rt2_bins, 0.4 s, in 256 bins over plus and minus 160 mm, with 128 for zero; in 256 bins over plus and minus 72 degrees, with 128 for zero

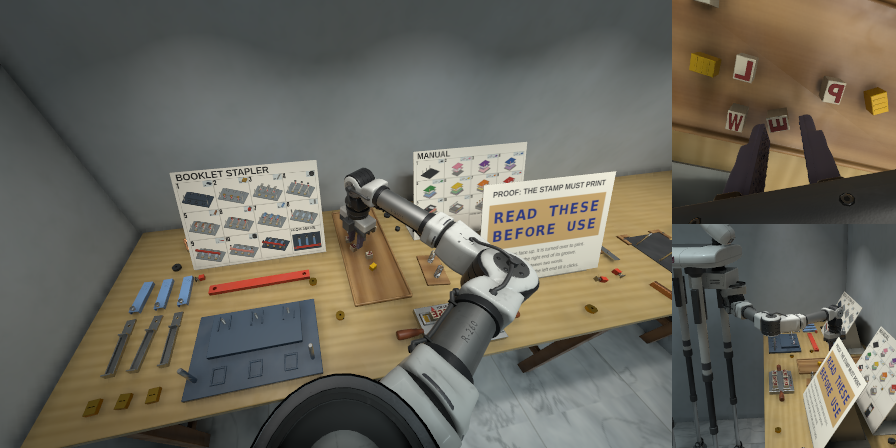R 773 -14 853, 0 -1 -100, -73 -68 1, 28. Base. Camera 252 7 1421, 72 6 -69, 8 -100 0

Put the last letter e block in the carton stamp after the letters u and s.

0 131 130 127 128 128 124 191 128 128 128
